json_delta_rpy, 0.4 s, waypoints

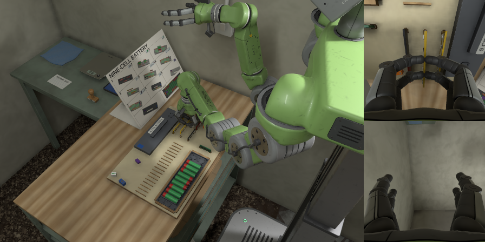R 613 -183 549, 98 0 -18, 0 100 0, 126, tips 18 -74 147, 18 74 147, -18 74 147, -18 -74 147. L 524 -114 48, 1 0 -100, 100 0 1, 0, tips 18 8 130, 18 -7 130, -18 -7 131, -18 8 131. Base. Camera 51 703 1120, 35 -57 -75, -85 -52 0

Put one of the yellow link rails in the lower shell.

{"right": {"position": {"x": -0.2, "y": 0.2, "z": 0.0}, "rotation": {"roll": -0.1, "pitch": 0.0, "yaw": 0.0}}, "left": {"position": {"x": -7.1, "y": 30.8, "z": 20.0}, "rotation": {"roll": 0.6, "pitch": 0.2, "yaw": 0.0}, "thumb": {"thumb_x": 0.0, "thumb_y": -4.7, "thumb_z": -3.4}, "index": {"index_x": 0.0, "index_y": 8.0, "index_z": -5.4}, "middle": {"middle_x": 0.0, "middle_y": 9.0, "middle_z": -5.9}, "ring": {"ring_x": 0.0, "ring_y": -9.9, "ring_z": -5.9}}, "base": {"forward": -0.4, "left": 0.1, "turn_left": 0.0}}
